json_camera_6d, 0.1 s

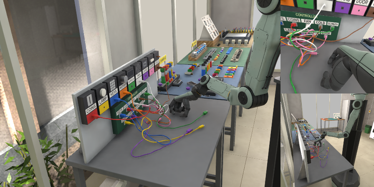R 212 132 1513, -26 97 2, -70 -20 68, 17, tips 22 31 128, 23 82 130, 8 52 90, -13 49 80. Base. Camera 1550, -8 -93 -36
{"arm": {"position": [0.212, 0.132, 1.513], "rotation": [-0.664, -0.163, -0.729, -0.701, -0.203, 0.684], "gripper": 0.017, "thumb": [0.022, 0.031, 0.128], "index": [0.023, 0.082, 0.130], "middle": [0.008, 0.052, 0.090], "ring": [-0.013, 0.049, 0.080]}, "base": [0.000, 0.000, 0.000]}

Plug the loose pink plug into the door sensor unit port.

{"arm": {"position": [0.192, 0.134, 1.522], "rotation": [-0.666, -0.155, -0.729, -0.701, -0.205, 0.684], "gripper": 0.017, "thumb": [0.022, 0.031, 0.128], "index": [0.023, 0.082, 0.130], "middle": [0.008, 0.052, 0.090], "ring": [-0.013, 0.048, 0.079]}, "base": [0.000, 0.000, 0.000]}
